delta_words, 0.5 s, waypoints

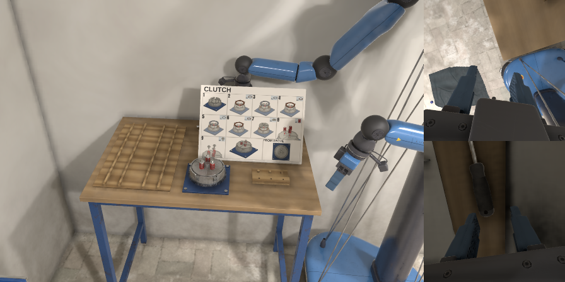R 134 813 1496, -1 98 19, -7 -19 98, 46. L 400 776 930, -34 94 4, 55 17 82, 50. Base. Camera 920, 1 56 83, 100 -1 0

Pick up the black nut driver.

R right 3 down 91 near 4 tipnear 5 L right 0 B500500500
